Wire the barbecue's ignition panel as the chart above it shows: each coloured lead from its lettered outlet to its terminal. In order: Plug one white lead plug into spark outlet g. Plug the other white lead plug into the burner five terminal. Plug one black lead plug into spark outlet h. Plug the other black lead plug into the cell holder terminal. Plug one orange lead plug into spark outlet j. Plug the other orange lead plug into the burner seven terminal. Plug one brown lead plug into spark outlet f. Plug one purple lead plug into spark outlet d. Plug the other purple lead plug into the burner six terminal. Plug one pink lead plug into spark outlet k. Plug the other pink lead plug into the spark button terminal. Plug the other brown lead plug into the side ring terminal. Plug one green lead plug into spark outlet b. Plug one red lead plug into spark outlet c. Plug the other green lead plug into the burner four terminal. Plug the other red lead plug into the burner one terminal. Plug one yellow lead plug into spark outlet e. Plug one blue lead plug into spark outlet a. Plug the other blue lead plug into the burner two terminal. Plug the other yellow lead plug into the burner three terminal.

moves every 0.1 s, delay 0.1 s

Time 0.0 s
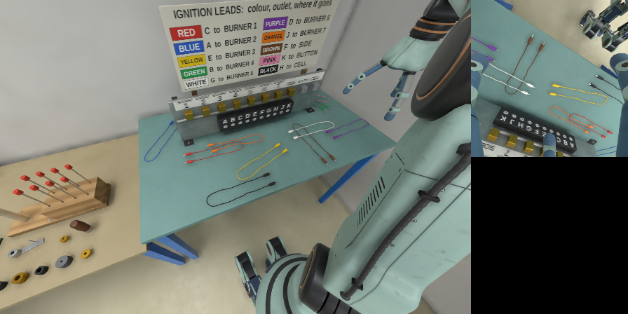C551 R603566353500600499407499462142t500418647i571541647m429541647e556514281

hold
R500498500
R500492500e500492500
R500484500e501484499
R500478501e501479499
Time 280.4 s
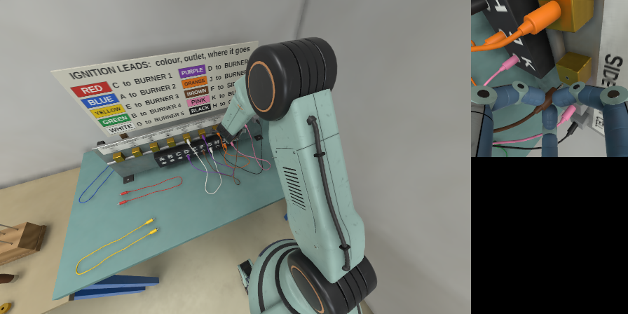C551 R496643402504570571547436561010t500486632i511506631m489507632e518531309

R498499505
R498499504
R498500504
R498500504
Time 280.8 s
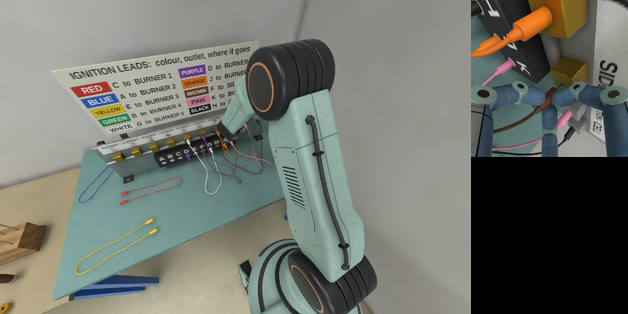C551 R495643404504570571546435561010t500486632i511506631m489507632e518531310

Rt500505497i498499498m506493494
Rt500506497i497498498m507492494
Rt500507496i494497495m509492492
Ri496498497m509491492
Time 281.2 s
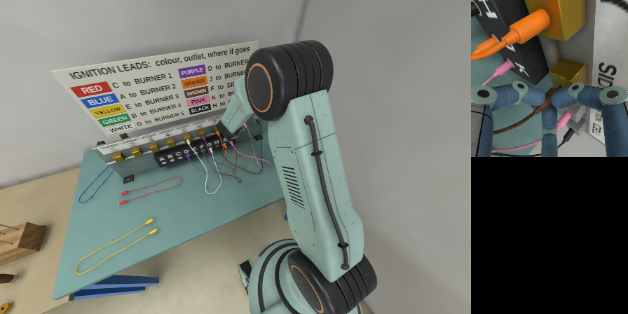C551 R495643404504570571546435561009t500486632i509505629m488507632e518532310

hold
R499500504503499501500i500499501
R498500506504498502500i500500501
R498500506503499502500
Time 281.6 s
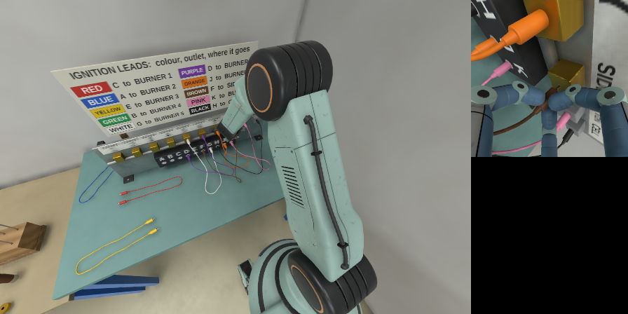C551 R495643405502568574546434560007t500486632i507504628m488506632e518532310

R498500504
hold
R499500504t500505497i501500501m507494494
R499500503t500502499m503498498
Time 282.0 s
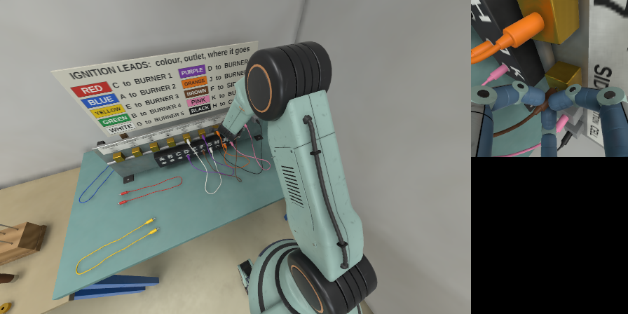C551 R495643406501567574547434559008t500486632i507504628m488506632e518532311

Rt500499500i501501500m499501500
Rt500497500i502502500m497502500
hold
Ri502501500
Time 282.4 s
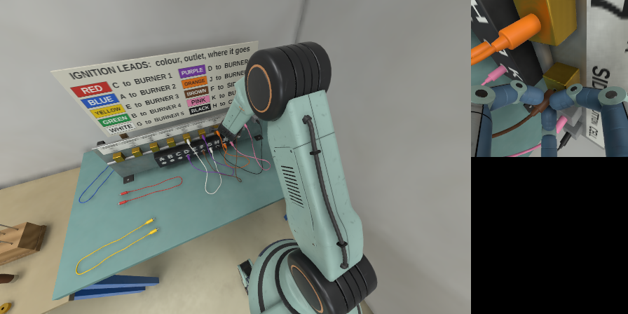C551 R494643406501567574547434559013t500483632i508505628m486508632e518532311

Ri502501500
R501500499i504502502
R502500498501499500500i504502503
R503500496506497502500i504502503m500501500
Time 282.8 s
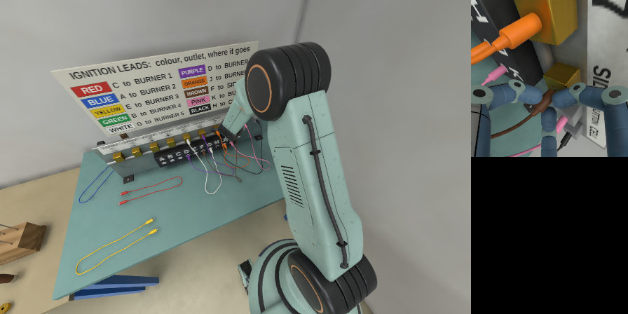C551 R495643406501567575546434559016t500482632i512507630m485508632e518532310

R504501494512495504500i503501502
R503501493514494505500
R502501493515493506500
R502501494515493506500
